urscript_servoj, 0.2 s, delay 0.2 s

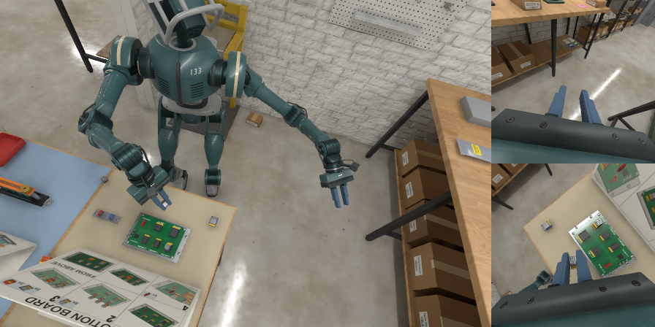R joints 80 6 -53 65 -112 91 -2, 594 25 145, 21 38 -90, 79 -61 -7, 13. L joints 13 60 17 88 -135 60 13, 527 642 121, 77 33 -55, 40 -91 1, 27. Torso joints 358. Base. Camera 903 196 888, -55 9 -83, -3 99 13
servoj([1.3888, 0.1078, -0.9272, 1.1270, -1.9497, 1.5947, -0.0279]) # right
rq_move(225) # right
servoj([0.2233, 1.0522, 0.2991, 1.5316, -2.3637, 1.0540, 0.2243]) # left
rq_move(193) # left
set_torso([0.358])
set_base([0.000, 0.000, 0.0000])

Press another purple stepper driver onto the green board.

servoj([1.4259, 0.0541, -0.9797, 1.0971, -2.1302, 1.6089, 0.2572]) # right
rq_move(254) # right
servoj([0.2210, 1.0507, 0.3002, 1.5314, -2.3642, 1.0519, 0.2237]) # left
set_torso([0.359])
